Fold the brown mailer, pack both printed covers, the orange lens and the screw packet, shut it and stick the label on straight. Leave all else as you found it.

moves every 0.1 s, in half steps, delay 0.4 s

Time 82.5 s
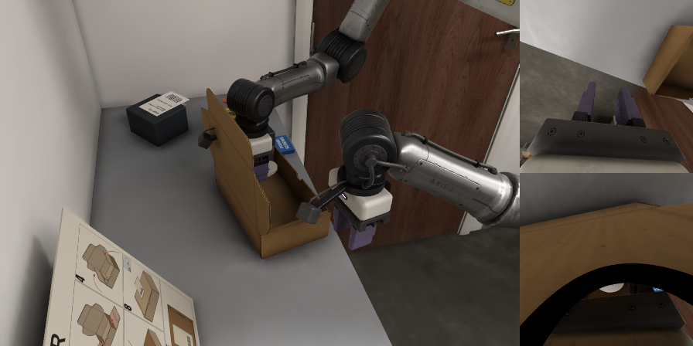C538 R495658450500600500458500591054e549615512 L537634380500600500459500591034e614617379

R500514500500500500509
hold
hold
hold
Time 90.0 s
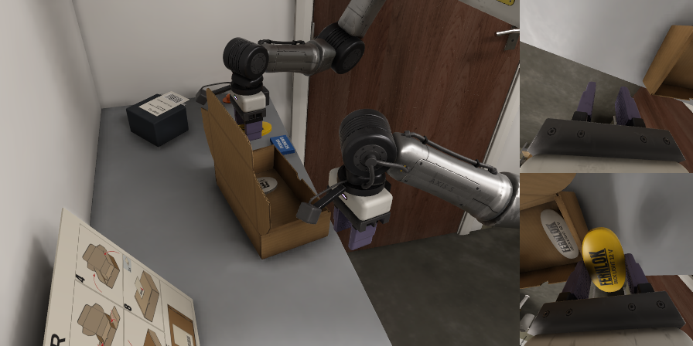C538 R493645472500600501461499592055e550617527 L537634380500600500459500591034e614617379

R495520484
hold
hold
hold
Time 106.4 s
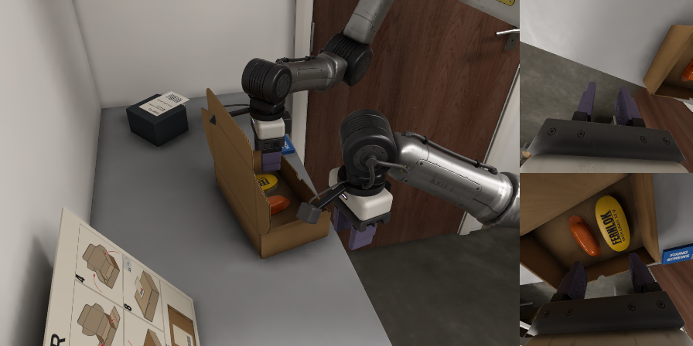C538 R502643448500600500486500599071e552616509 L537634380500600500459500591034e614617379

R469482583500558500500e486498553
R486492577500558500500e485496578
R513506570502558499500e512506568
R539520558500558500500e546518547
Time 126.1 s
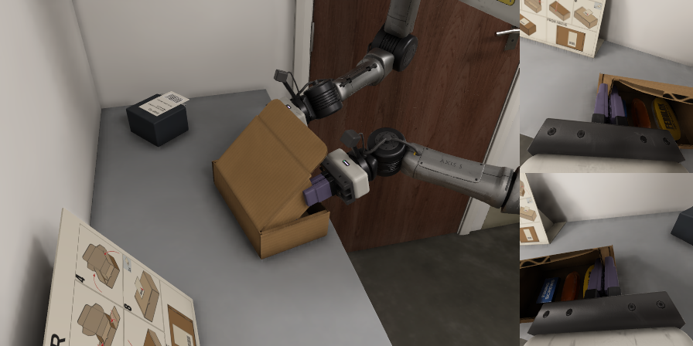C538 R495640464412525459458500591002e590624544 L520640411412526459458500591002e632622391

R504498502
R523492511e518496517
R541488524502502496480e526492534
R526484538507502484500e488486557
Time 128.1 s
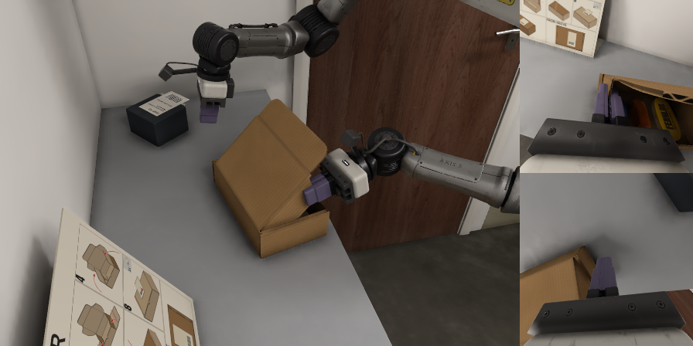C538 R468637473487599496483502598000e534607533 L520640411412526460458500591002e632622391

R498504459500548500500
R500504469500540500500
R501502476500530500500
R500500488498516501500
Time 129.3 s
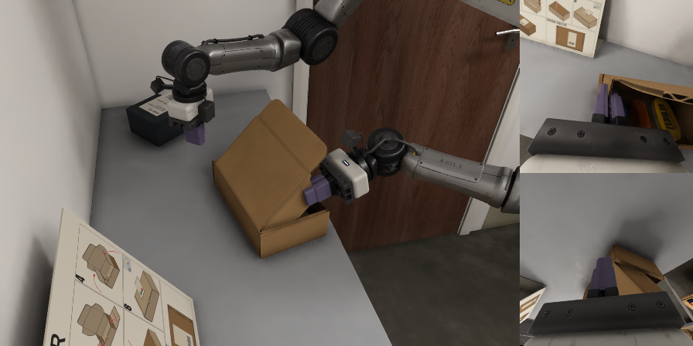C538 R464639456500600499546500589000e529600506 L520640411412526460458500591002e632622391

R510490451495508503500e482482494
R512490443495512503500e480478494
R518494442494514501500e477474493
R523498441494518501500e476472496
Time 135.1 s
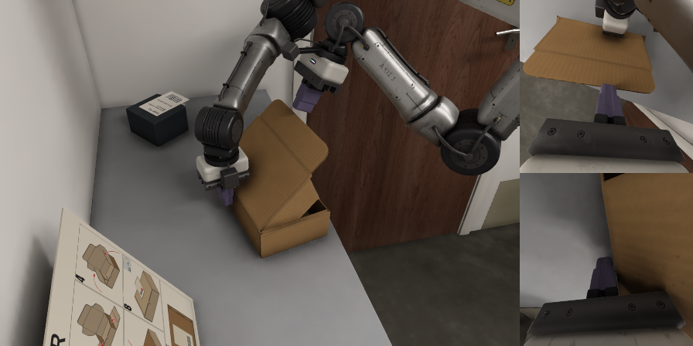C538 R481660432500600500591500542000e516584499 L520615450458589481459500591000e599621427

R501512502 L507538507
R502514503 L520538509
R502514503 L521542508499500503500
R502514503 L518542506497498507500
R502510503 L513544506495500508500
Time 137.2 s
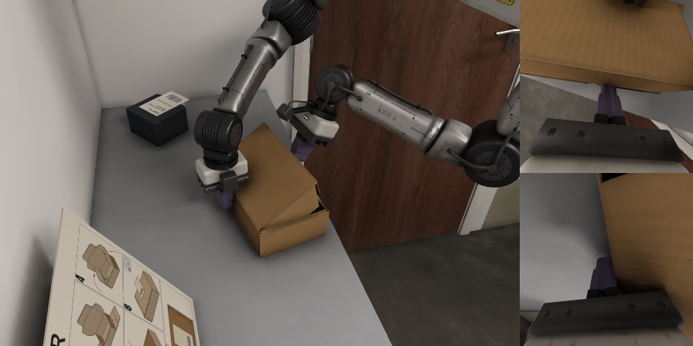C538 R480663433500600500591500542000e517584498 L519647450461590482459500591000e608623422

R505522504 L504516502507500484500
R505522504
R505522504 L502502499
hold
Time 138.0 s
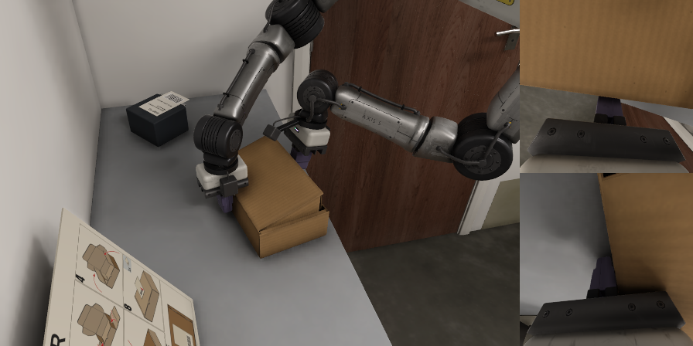C538 R480666433501600500591499542000e519585495 L520653451481598491458500591000e604622426

L519470507
L513450494501500497500e494498494
L499438475505500492500e474494488
L484456444507500484500e462492477
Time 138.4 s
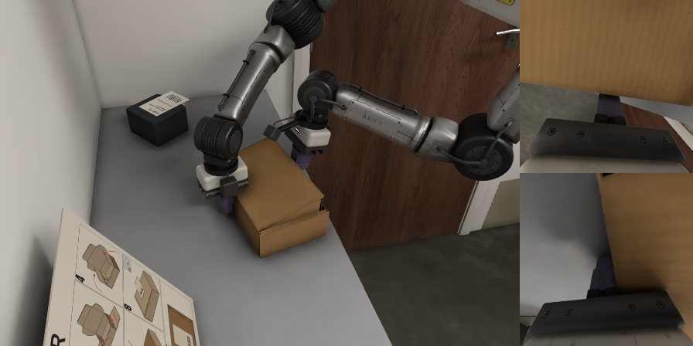C538 R480666433501600500591499542000e519586495 L520653450481598491458500591000e604622425

L480486423510500478500
L484508421510500478500
L488522435507500481500
L494538464
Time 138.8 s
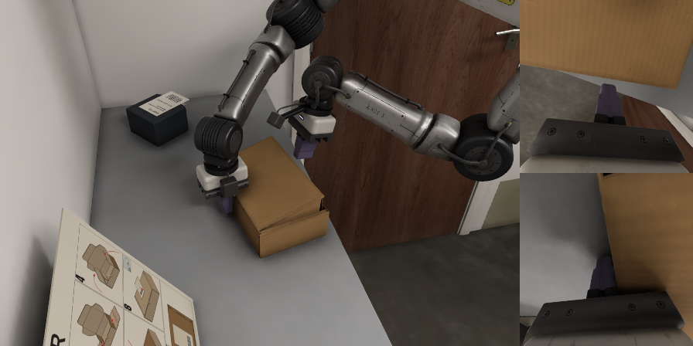C538 R480666433501600500591499542000e519586495 L522643449483598493458500591000e603622425

L500546488502500496500
L502542499
L500530500
L500522500498500501500
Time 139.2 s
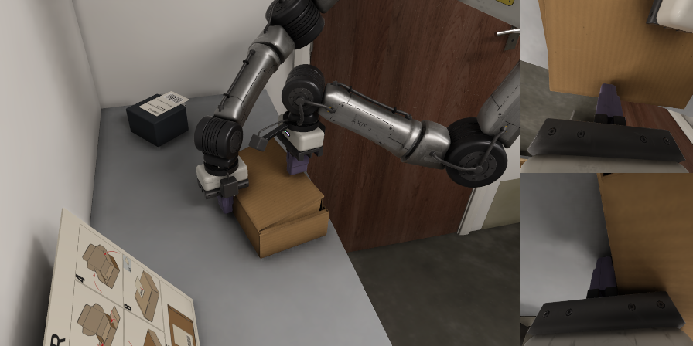C538 R480666433501600500591499542000e519586495 L518643433498600499458500591000e596620418

L503520501
hold
hold
R492476498 L503482498
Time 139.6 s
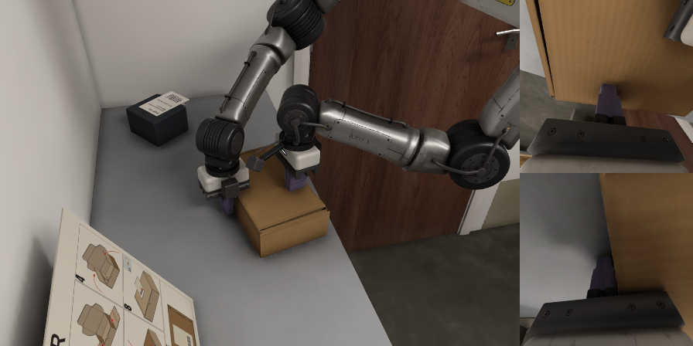C538 R480668433500600500591500542000e520586495 L517651431500600501458500591000e596620417

R482446494e474470511 L507456489500500500534
R476416496 L509438469
R476404503500500500526 L516438446
R474412530 L523454427e509500450
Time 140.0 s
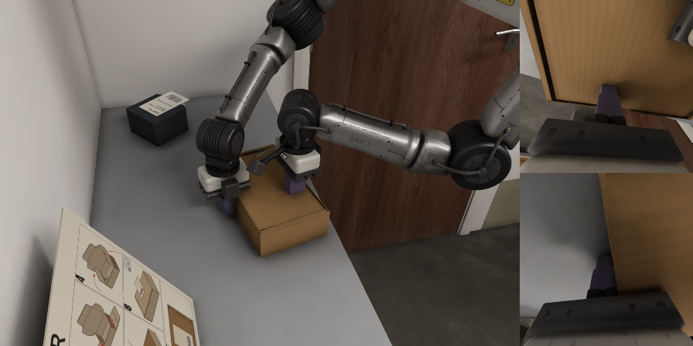C538 R480668433500600500591500542000e520586496 L517653431499600500458500591000e597621417

R471426556 L528470412e514496409
R466444578 L528478408e519486382
R464460586 L526480406e522480388
R462466594 L529480409e525480407
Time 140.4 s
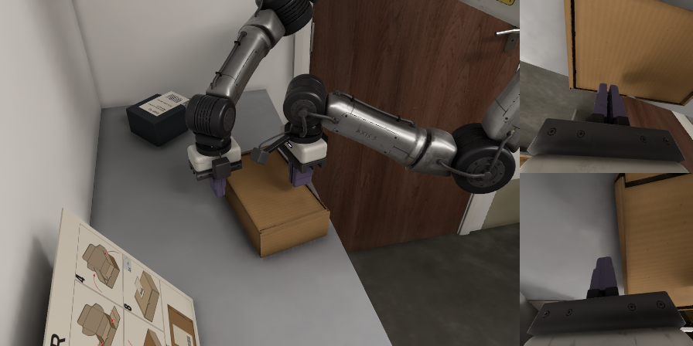C538 R476652433500600500591501542000e513579501 L520642425499600500458500591008e597620413

R462468594 L528480412e526480420
R468472578 L522482425e524474424
R476478560 L517486440e519470427
R488488533 L511494468e511480453
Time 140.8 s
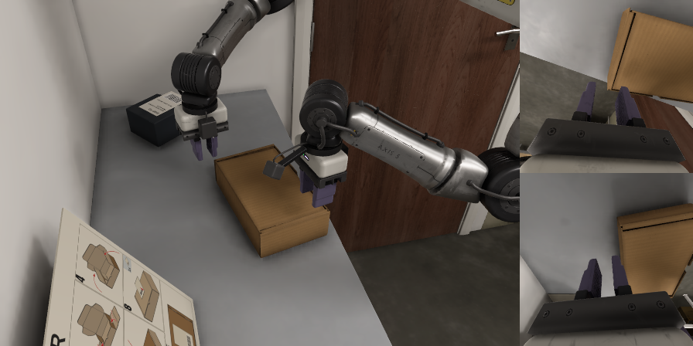C538 R469638448500600500591501542025e506573519 L526636405499600500458500591034e602618391

R496498512 L504500491
hold
hold
hold
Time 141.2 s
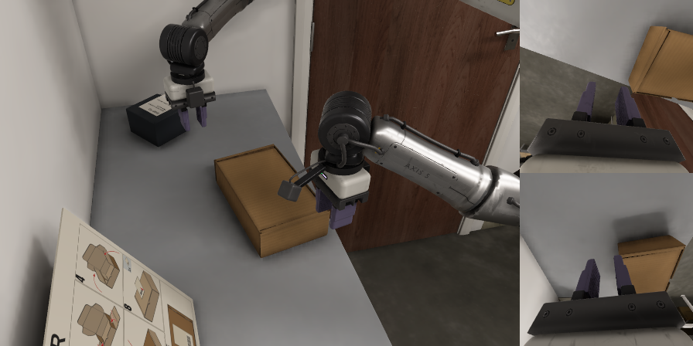C538 R462632465500600500591500542026e504570534 L531632388499600500458500591034e607613374

R502500496499498498500 L500500500
R506502487494496499500
R513504475488492496500
R522504463481486495500
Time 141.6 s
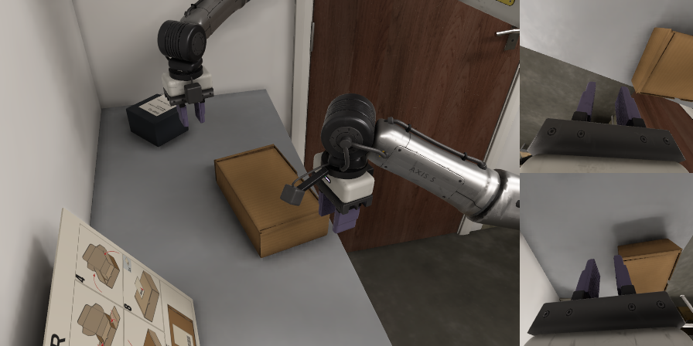C538 R462632467500600500591500542026e504569535 L531632387499600500458500591034e608612372

R526502451474482495500e514530496
R530500442468478494500e520540495
R534496437461476494500e523544495
R533490432453476496500e527546498
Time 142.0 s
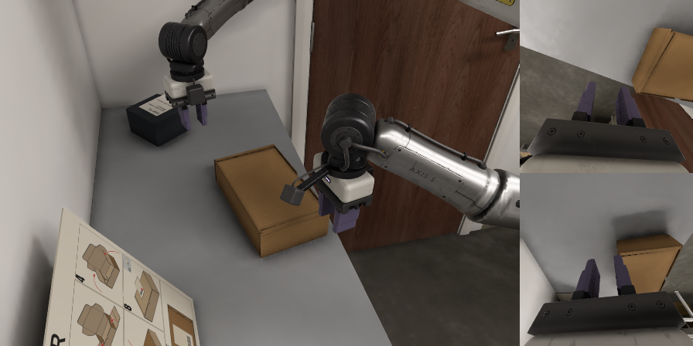C538 R464632463502600493589501546026e504570534 L531632387499600500458500591034e608612372

R531482432449476501500e531550497
R526476435444478504500e537556498
R519468443441482508500e543560501
R509462454438488515500e549562503
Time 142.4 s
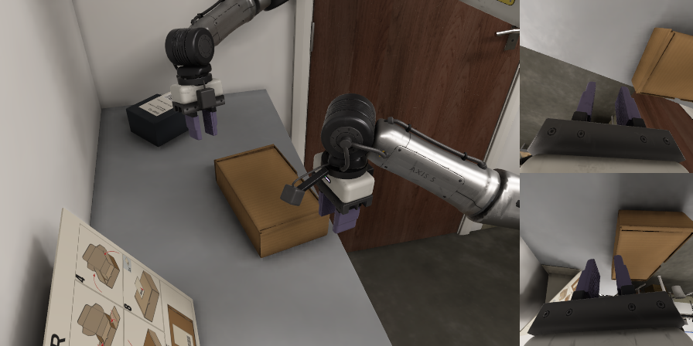C538 R470632450510594468580511559026e508578534 L531632387499600500458500591034e608612372

R497458469437494520500e554562504
R482458490439502523500e560562505
R470460512442512529500e566562508
R458466535447522533500e572560510
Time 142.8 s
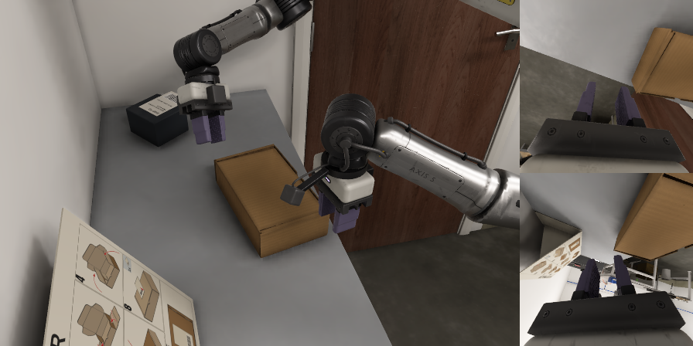C538 R475625436513574434569541559026e516590533 L531632387499600500458500591034e608612372

R450474559454530536500e576556512
R444486584462538538500e578550513
R443498606471546537500e581546513
R449510626482550535500e582542515
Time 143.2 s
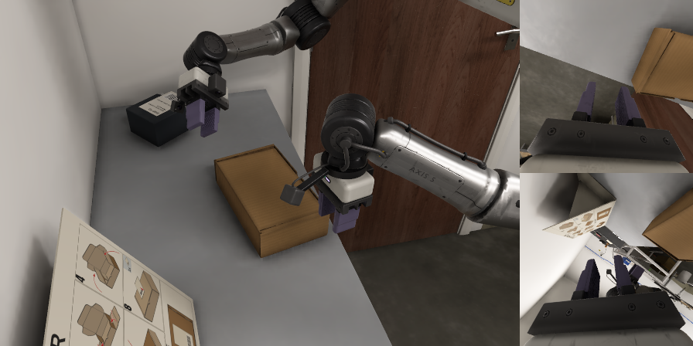C538 R471616436498539408559575531026e528603534 L531632387499600500458500591034e608612372

R455520641489552532500e580538516
R464530651496554528500e579530514
R475536657504554526500
R487538654510552520500
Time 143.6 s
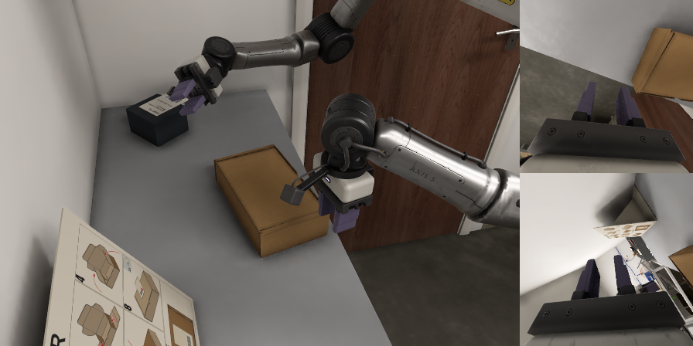C538 R459614456464510407539592495026e545614537 L531632387499600500458500591034e608612372

R498538649514548515500
R506536640516544511500
R513534624515538509500
R517528603514532508500e545506508
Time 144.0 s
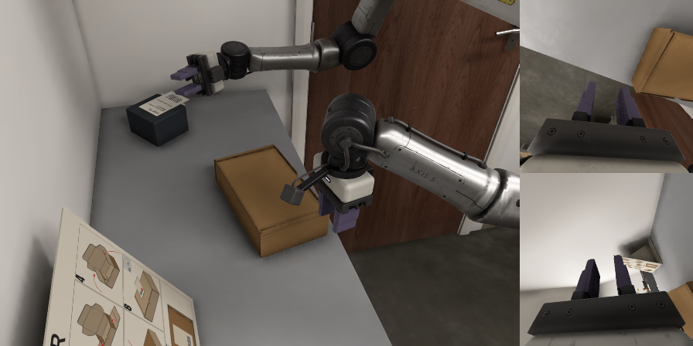C538 R452621489430498429514598484026e562621541 L531632387499600500458500591034e608612372

R516520582512526504500e533504512
R513514563510518501500e523502507
R509510537507510500500e515502502
R504504514e506500499
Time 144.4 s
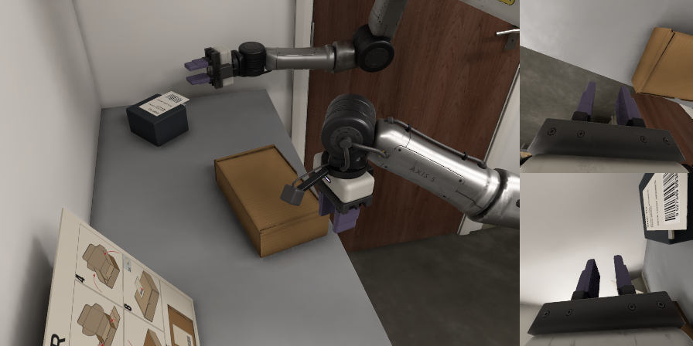C538 R454628518412498453502600493026e575623543 L531632387499600500458500591034e608612372

R499500503500502500500e502500499
hold
hold
R499524498
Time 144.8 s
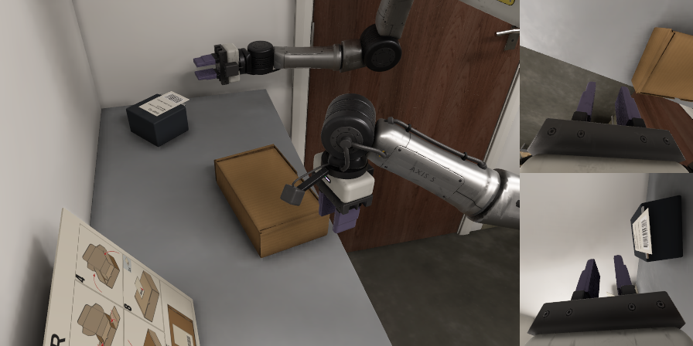C538 R457631530407500464500600500026e581624545 L531632387499600500458500591034e608612372

R499548498
R499560494
R500560496
R494558499
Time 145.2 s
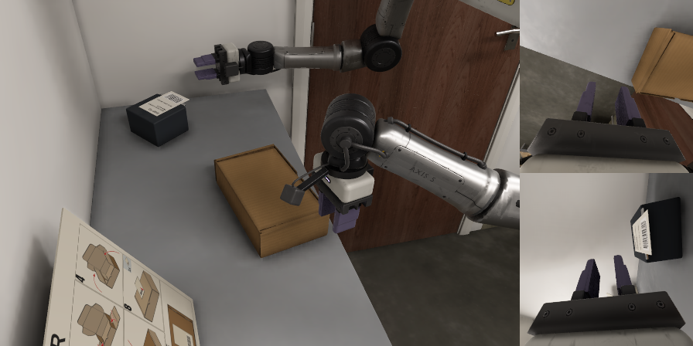C538 R456631530407500464500600500026e581624545 L531632387499600500458500591034e608612372

R489552497
R476532496
R467514497
R464504499
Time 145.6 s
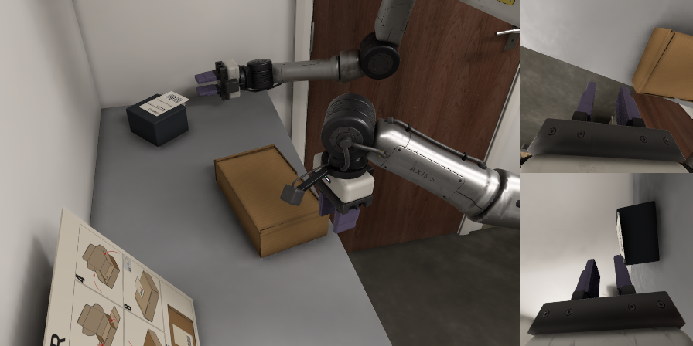C538 R456644529407500464500600500026e579625535 L531632387499600500458500591034e608612372

R464502499
R464500499
R467498499
R481500500
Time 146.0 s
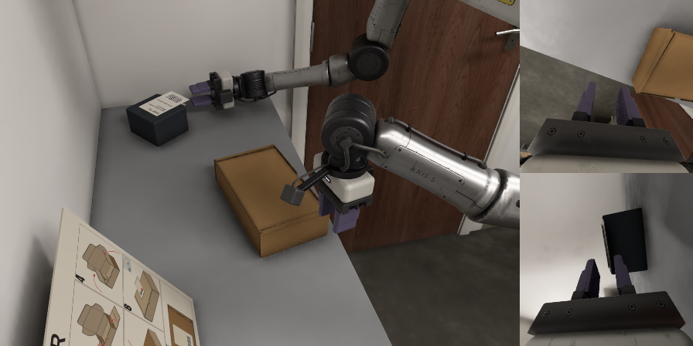C538 R451650529407500464500600500026e571624531 L531632387499600500458500591034e608612372

hold
R500502500
R500500500500500500474
hold
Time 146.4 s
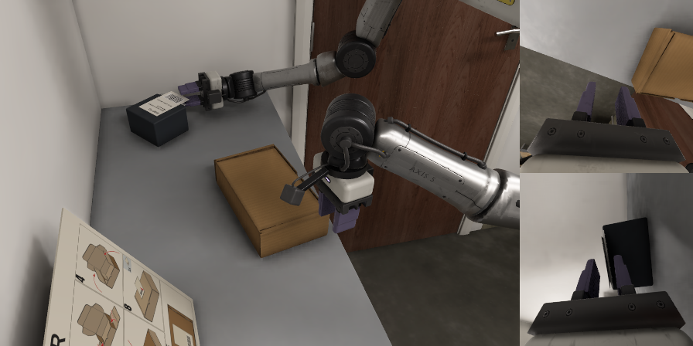C538 R443650528407500464500600500026e562622530 L531632387499600500458500591034e608612372

hold
hold
hold
hold
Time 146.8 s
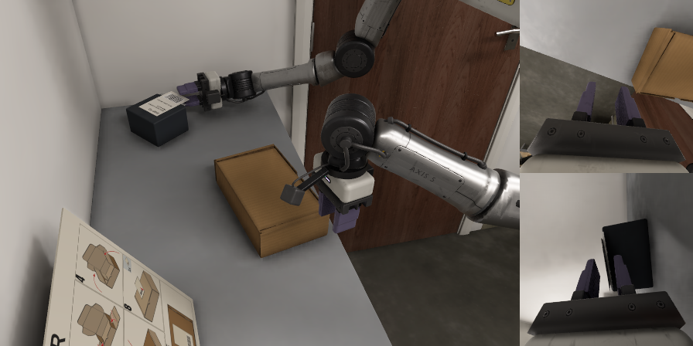C538 R443651528407500464500600500026e561622530 L531632387499600500458500591034e608612372

hold
hold
R505484504
R511466507
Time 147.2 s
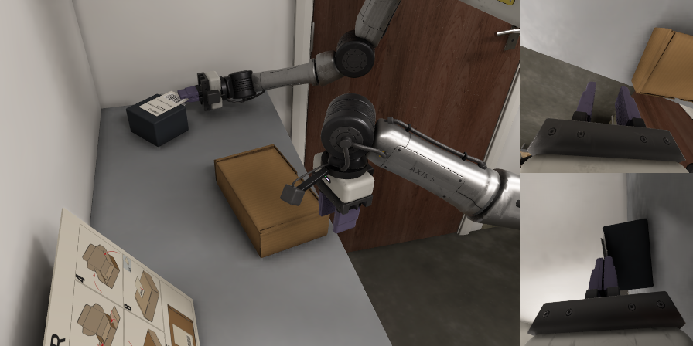C538 R443651528407500464500600500000e562622530 L531632387499600500458500591034e608612372

R527448502e551512532
R538438486
R552450458500504500500
R557470436498508501500
R553486434498510501500
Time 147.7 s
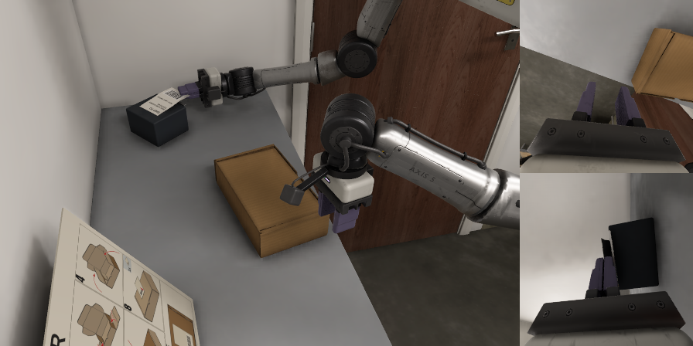C538 R444647529407500464500600500000e564622532 L531632387499600500458500591034e608612372

R540494447501508502500
R520498471
R505500490
hold
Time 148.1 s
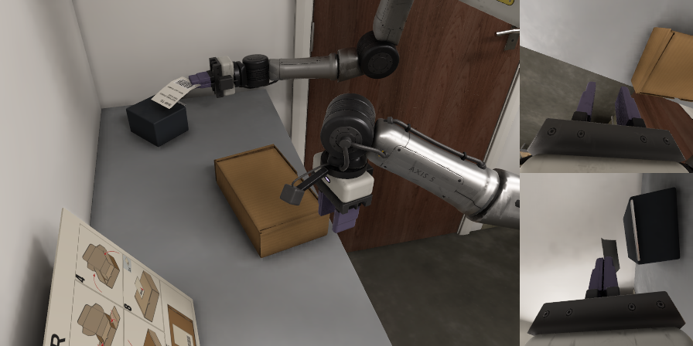C538 R455637521406500467501600500000e579625535 L531632387499600500458500591034e608612372

hold
hold
R500500496
R497498488e497500502
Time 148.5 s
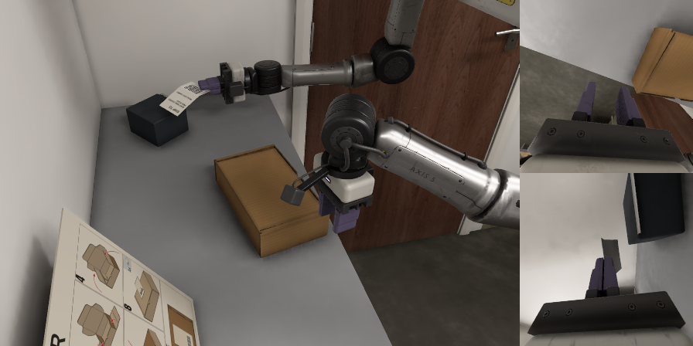C538 R460636514404500471500600501000e586626529 L531632387499600500458500591034e608612372

R493496474500502500500e494500501
R491494459500504500500e491500496
R491494440500504500500e489498486
R493492417500506500500e489498467
